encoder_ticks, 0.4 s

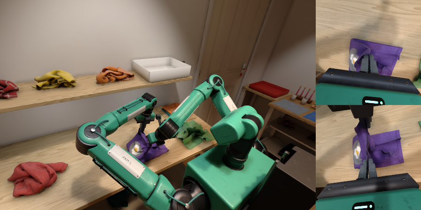R joints 130 -2 -98 112 -89 77 -62, 428 136 133, 56 7 -82, -3 -99 -10, 4. L joints 118 31 -100 103 106 -94 64, 552 121 130, 10 13 -99, -10 -99 -14, 3. Torso joints 391. Base. Camera -109 505 757, 69 -51 -51, -56 -82 7
3532,2030,933,3325,1035,2920,1343,4,3387,2400,914,3222,3255,973,2774,3,391,0,0,2048

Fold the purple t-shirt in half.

3532,2032,933,3327,1035,2920,1344,6,3387,2399,914,3221,3256,973,2774,6,391,-1,-14,2048
